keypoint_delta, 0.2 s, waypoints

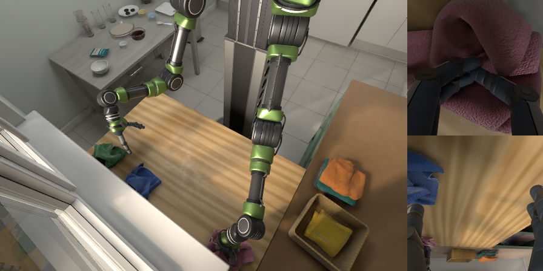R -406 887 547, 39 91 -10, 24 0 97, 126, tips 0 -76 146, 12 74 147, -12 74 147. L 32 1008 54, -3 96 -27, -100 -3 0, 0, tips 0 3 140, 12 -3 143, -12 -7 145. Base. Camera 1833, -6 85 53, 100 7 0

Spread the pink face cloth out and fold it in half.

R500500500t500500500i500500500m500500500 L500486503501501500501501500t500491495i500507497m500513494 B500500500
